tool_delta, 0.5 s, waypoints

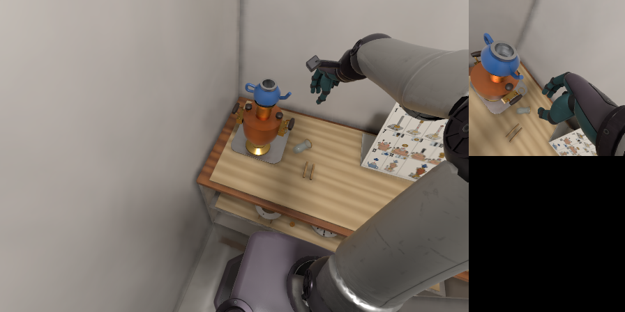R 257 474 503, 0 100 -1, -2 1 100, 31, tips 15 24 124, 24 70 125, 6 70 125, -10 40 66, -21 39 59. Base. Camera 856, 0 86 51, 100 0 0

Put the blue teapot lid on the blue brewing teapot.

R342398614499501511502t500499500i500501501m500502501r499500500l500501501
